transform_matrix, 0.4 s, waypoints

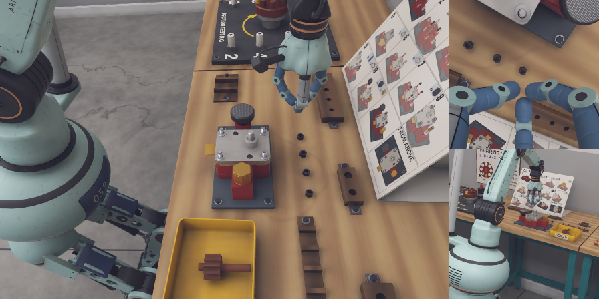R 490 87 926, -2 1 -100, -9 100 1, 7, tips 0 -13 144, 9 5 142, -10 5 143. Base. Camera 467 -460 1359, -16 67 -72, 98 17 -7
matrix: -0.995 -0.095 -0.018 0.490 -0.095 0.995 0.010 0.087 0.017 0.012 -1.000 0.926; gripper: 0.007; thumb: 0.000 -0.013 0.144; index: 0.009 0.005 0.142; middle: -0.010 0.005 0.143
base: 0.000 0.000 0.000

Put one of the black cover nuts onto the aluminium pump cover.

matrix: -0.938 -0.348 0.003 0.500 -0.348 0.938 0.008 0.096 -0.006 0.007 -1.000 0.869; gripper: 0.020; thumb: 0.000 -0.018 0.146; index: 0.016 0.009 0.146; middle: -0.016 0.009 0.146
